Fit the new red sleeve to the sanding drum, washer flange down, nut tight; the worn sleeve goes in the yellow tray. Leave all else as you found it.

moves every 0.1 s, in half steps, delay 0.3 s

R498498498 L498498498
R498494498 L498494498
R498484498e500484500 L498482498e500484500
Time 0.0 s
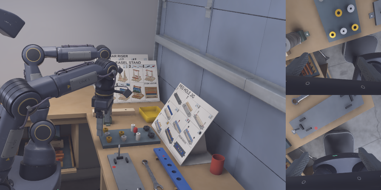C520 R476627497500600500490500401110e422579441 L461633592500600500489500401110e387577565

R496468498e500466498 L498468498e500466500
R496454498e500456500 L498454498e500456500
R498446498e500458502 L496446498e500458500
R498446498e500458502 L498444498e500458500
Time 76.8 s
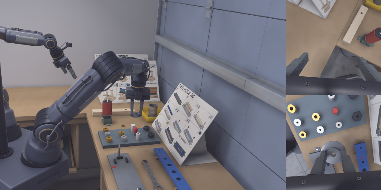C520 R504640570500600500599500512031e479566496 L408624652539587532564500423110e314561601

R436498600
R434498600e501530592
R434498600e493534596
R436498598e484532597
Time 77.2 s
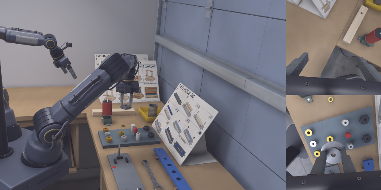C520 R491640592500600499599500512031e483570512 L408624652539587532564500423110e314561601

R436498600e472532601
R436498600e462536601
R437500594
R449506574
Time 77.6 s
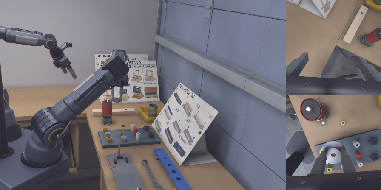C520 R477640614499600499599501512031e481577533 L408624652539587532564500423110e314561601

R466512549
R483520527
R494524508
R500516498
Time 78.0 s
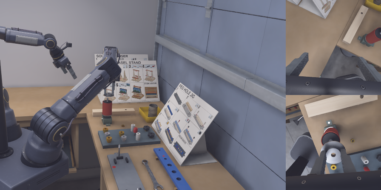C520 R465641632500600499599501512031e472584552 L407624652539587532564500423110e314561601

hold
hold
hold
hold
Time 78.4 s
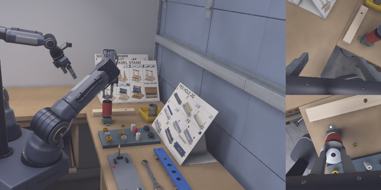C520 R464646634500600500599500512031e470587556 L408624652539587532564500423110e314561601

hold
hold
R502498496
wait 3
R498500498
R498504498
R500508496
R500508496
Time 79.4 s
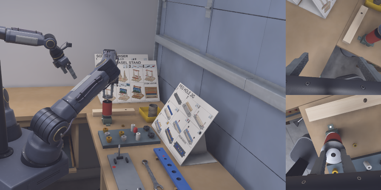C520 R464645634500600500599500512031e471586556 L408624652539587532564500423110e314561601

R500508498
R500508498
R500510498
R500510498
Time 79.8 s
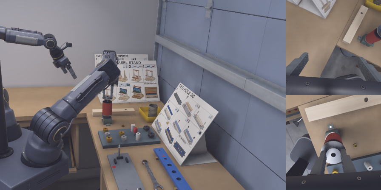C520 R464647634500600500599500512031e471587556 L408624652539587532564500423110e314561601

R500508498
R500508498
R500508498
R500508498
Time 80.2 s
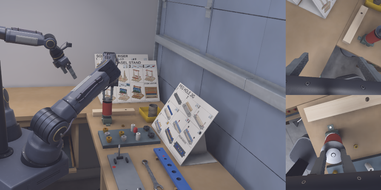C520 R464649634500600500599500512031e471588556 L408624652539587532564500423110e314561601

R500506498
hold
hold
R500498498500500500513
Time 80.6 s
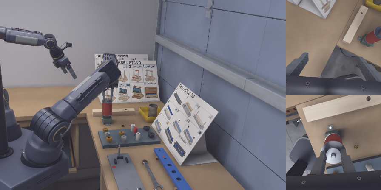C520 R464652634500600500599500512031e472588556 L408624652539587532564500423110e314561601

hold
hold
hold
R498496496
R498482496
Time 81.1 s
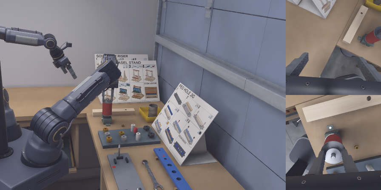C520 R464652634500600500599500512043e472588556 L408624652539587532564500423110e314561601

R500464496502498500500
R510454494502486500500
R520454489500472500500
R533470485500454500500e514504489
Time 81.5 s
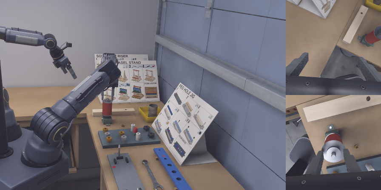C520 R464650634500600500599500512044e471588556 L408624652539587532564500423110e314561601

R545486478500438500500e527512485
R551498476500430500500
R553500476500428498500
R551500476500428498500
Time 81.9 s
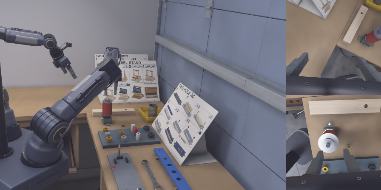C520 R469642632500600500593500537044e472586554 L407624652539587532564500423110e314561601

R549500476500428500488
R547508478500432500500
R543520480500440500500
R530546487500458500500
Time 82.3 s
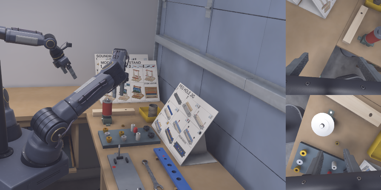C520 R480642628500600500561500579044e478588549 L408624652539587532564500423110e314561601

R516574491500478500500e526536495
R504594496500492500500e524542501
R500604498e522546503
R498600498
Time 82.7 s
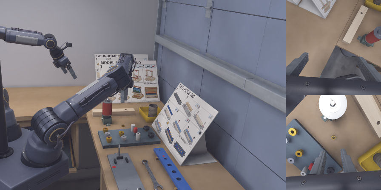C520 R488649624500600500528500596032e483591546 L408624652539587532564500423110e314561601

R498592496
R500568498
R500544498
R500520498
